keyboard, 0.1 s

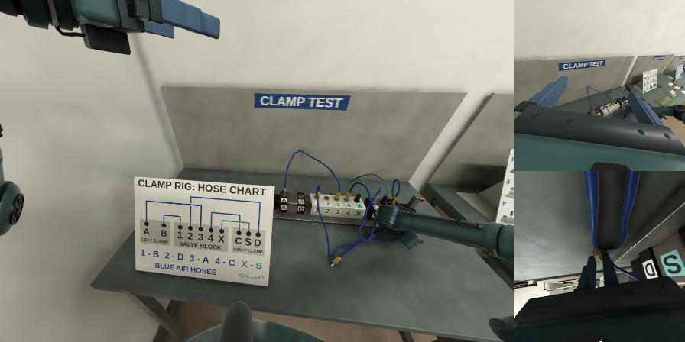R 544 557 363, 71 70 12, -18 1 98, 13. L -103 -24 317, 66 18 73, 74 3 -67, 110. Base. Camera 578, 0 58 81, 100 0 0

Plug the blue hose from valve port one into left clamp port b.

R> z15
